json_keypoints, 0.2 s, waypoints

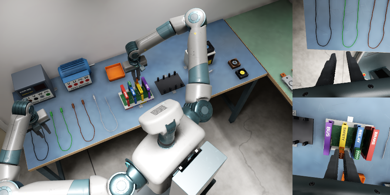R 521 -262 155, 0 0 -100, 38 93 0, 13. L 579 321 228, 0 0 -100, -19 -98 0, 28. Base. Camera -194 315 1478, 38 -34 -86, -71 -70 -3
{"right": {"points": [520.8, -261.7, 274.8, 515.1, -276.8, 154.8, 527.6, -246.6, 154.8]}, "left": {"points": [579.1, 321.5, 348.2, 574.5, 297.5, 228.3, 583.6, 344.4, 228.1]}, "base": [0.0, 0.0, 0.000]}

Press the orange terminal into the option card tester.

{"right": {"points": [520.3, -259.9, 265.0, 517.1, -269.6, 145.0, 524.7, -251.1, 145.0]}, "left": {"points": [579.1, 321.7, 348.1, 574.5, 297.7, 228.2, 583.6, 344.6, 228.0]}}
